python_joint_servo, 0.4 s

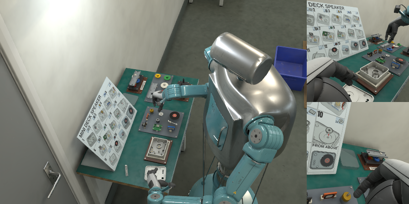R joints -16 10 1 131 156 94 -104, 310 -358 925, 17 5 -98, 26 -96 0, 19, tips 15 22 124, 15 70 126, 7 43 74. L joints 35 22 -38 67 93 -80 -28, 390 78 927, -64 -38 -67, -51 86 0, 96, tips 15 12 123, 21 -106 124, 4 -106 125. Torso joints 427. Base. Camera 556 856 2367, -12 -65 -75, -97 25 -6
right.servo_j([-0.286, 0.176, 0.022, 2.291, 2.719, 1.641, -1.813])
right.gripper.move(0.019)
right.move_thumb(0.015, 0.022, 0.124)
right.move_index(0.015, 0.070, 0.126)
right.move_middle(0.007, 0.043, 0.074)
left.servo_j([0.609, 0.382, -0.661, 1.175, 1.627, -1.390, -0.496])
left.gripper.move(0.096)
left.move_thumb(0.015, 0.012, 0.123)
left.move_index(0.021, -0.106, 0.124)
left.move_middle(0.004, -0.106, 0.125)
torso.move(0.427)
base.move(0.000, 0.000, 0.000)

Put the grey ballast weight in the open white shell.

right.servo_j([-0.305, 0.201, -0.052, 2.112, 2.691, 1.500, -1.654])
right.move_index(0.015, 0.071, 0.125)
left.servo_j([0.609, 0.381, -0.661, 1.174, 1.627, -1.390, -0.497])
